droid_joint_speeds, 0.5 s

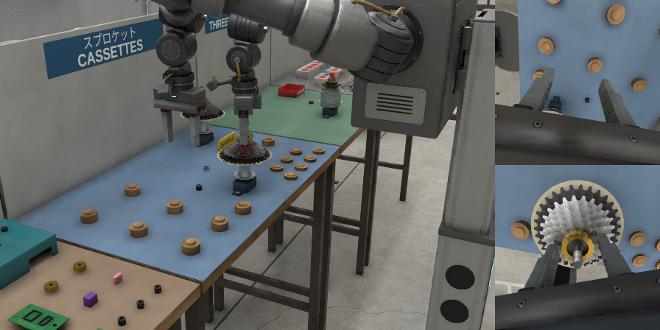R joints 99 -2 -108 95 -71 8 161, 468 9 155, 0 0 -100, 44 -90 0, 52. L joints 116 32 -124 111 -64 14 76, 499 253 217, 0 0 -100, 100 0 0, 60. Torso joints 826. Base. Camera -190 1253 648, 43 -82 -38, -89 -46 0

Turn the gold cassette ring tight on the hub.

[0.15, -0.05, -0.23, 0.04, 0.27, 0.12, -1.85, 0.52, 0.00, 0.00, 0.00, 0.00, 0.00, 0.00, 0.00, 0.45, 0.000, 0.000, 0.000, 0.000]
